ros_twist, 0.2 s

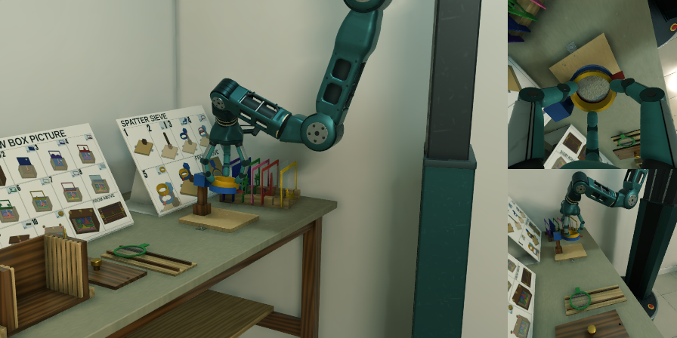R 452 -114 130, 3 -2 -100, -24 97 -2, 60, tips 0 -35 150, 34 20 152, -34 20 151. Base. Camera -68 1559 536, 25 -94 -21, -97 -26 1

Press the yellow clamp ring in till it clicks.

twist: {linear: {x: -0.002, y: 0.000, z: 0.051}, angular: {x: 0.00, y: 0.00, z: 0.00}}
gripper: {position: 0.045}
thumb: {thumb_x: 0.000, thumb_y: 0.000, thumb_z: 0.000}
index: {index_x: 0.000, index_y: 0.000, index_z: 0.000}
middle: {middle_x: 0.000, middle_y: 0.000, middle_z: 0.000}
cmd_vel: {linear: {x: 0.000, y: 0.000}, angular: {z: 0.00}}
